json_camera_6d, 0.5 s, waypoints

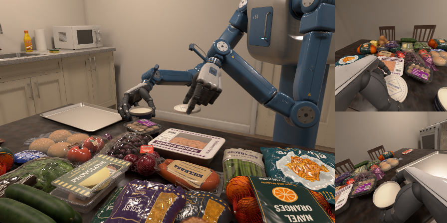R -122 15 1204, 30 79 -53, -93 11 -35, 90, tips 21 10 177, 33 123 178, 8 121 178, -14 61 79, -31 59 72. L 83 -26 1084, -50 83 24, -4 -31 95, 74, tips 21 0 177, 22 -129 178, 9 -62 103, -14 -57 92, -30 -56 83. Camera 1195, 0 -95 -31
{"right": {"position": [-0.122, 0.015, 1.204], "rotation": [0.216, -0.600, -0.770, -0.930, 0.114, -0.350], "gripper": 0.090, "thumb": [0.021, 0.010, 0.177], "index": [0.033, 0.123, 0.178], "middle": [0.008, 0.121, 0.178], "ring": [-0.014, 0.061, 0.079], "little": [-0.031, 0.059, 0.072]}, "left": {"position": [0.083, -0.026, 1.084], "rotation": [-0.865, -0.464, -0.188, -0.043, -0.306, 0.951], "gripper": 0.074, "thumb": [0.021, 0.000, 0.177], "index": [0.022, -0.129, 0.178], "middle": [0.009, -0.062, 0.103], "ring": [-0.014, -0.057, 0.092], "little": [-0.030, -0.056, 0.083]}}

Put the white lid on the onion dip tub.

{"right": {"position": [-0.122, 0.015, 1.204], "rotation": [0.213, -0.600, -0.771, -0.930, 0.117, -0.348], "gripper": 0.075, "thumb": [0.024, 0.034, 0.176], "index": [0.033, 0.111, 0.178], "middle": [0.008, 0.109, 0.177], "ring": [-0.015, 0.061, 0.079], "little": [-0.031, 0.059, 0.072]}, "left": {"position": [-0.005, -0.039, 1.122], "rotation": [-0.731, -0.618, 0.289, 0.538, -0.260, 0.802], "gripper": 0.070, "thumb": [0.022, -0.003, 0.176], "index": [0.022, -0.127, 0.178], "middle": [0.009, -0.062, 0.103], "ring": [-0.014, -0.057, 0.092], "little": [-0.030, -0.056, 0.083]}}
